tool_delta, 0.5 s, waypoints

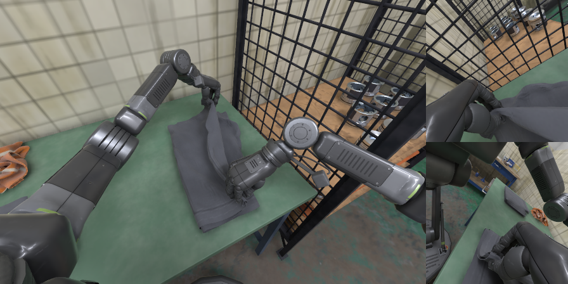R 60 458 230, -17 98 -6, -92 -18 -35, 1, tips 14 34 125, 21 49 125, 4 51 127, -12 47 122, -27 49 109. L -13 428 608, 4 100 3, -83 5 -56, 0, tips 16 -39 125, 22 -54 126, 5 -53 126, -13 -47 122, -28 -49 109. Base. Head 17 43. Camera 1353, -1 73 69, 100 2 0

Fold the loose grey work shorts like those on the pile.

R500482511491500500499t506542478i498480489m500485492r500500500l500500500 L505479528498500500500t505459477i497524489m500512493r500500500l500500500 B500500500
